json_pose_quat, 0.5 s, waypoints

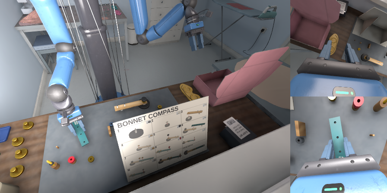R 430 -305 64, 35 1 -94, 5 -100 1, 33. L 444 408 346, 61 0 -79, 0 -100 0, 45. Base. Camera 855 -206 689, -54 38 -75, 53 85 4
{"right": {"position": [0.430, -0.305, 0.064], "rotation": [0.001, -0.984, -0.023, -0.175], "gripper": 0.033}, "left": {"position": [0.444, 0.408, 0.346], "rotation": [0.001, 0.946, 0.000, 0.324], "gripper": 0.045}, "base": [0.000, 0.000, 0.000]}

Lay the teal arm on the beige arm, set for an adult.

{"right": {"position": [0.422, -0.225, 0.080], "rotation": [0.075, -0.919, -0.329, -0.202], "gripper": 0.023}, "left": {"rotation": [0.000, 0.946, -0.002, 0.324]}}
